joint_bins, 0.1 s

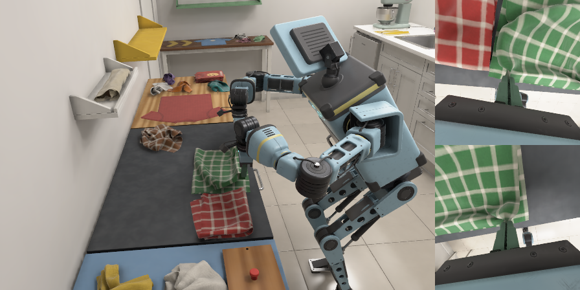R joints 124 30 -85 104 92 -88 77, 504 -84 866, 3 11 -99, -5 -99 -11, 2. L joints 115 43 -74 107 -91 94 -120, 516 178 865, 4 -13 -99, -4 -99 13, 2. Torso joints 306. Base. Camera 662 1332 1600, -4 -88 -46, -100 6 -4

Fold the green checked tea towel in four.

127 127 126 129 128 128 129 0 129 128 124 129 128 127 128 0 128 128 128 128
